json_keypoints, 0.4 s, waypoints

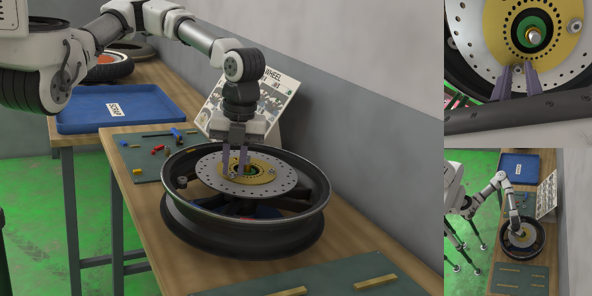R 613 -76 142, 0 0 -100, 90 -44 0, 21. Base. Camera 249 -801 541, 38 83 -40, 92 -38 8
{"arm": {"points": [612.5, -76.1, 262.0, 594.1, -66.7, 142.0, 631.3, -84.9, 142.0]}, "base": [0.0, 0.0, 0.000]}

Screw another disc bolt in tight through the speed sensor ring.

{"arm": {"points": [613.5, -76.1, 262.0, 604.5, -71.3, 142.0, 622.9, -80.4, 142.0]}, "base": [-0.3, 0.2, 0.000]}
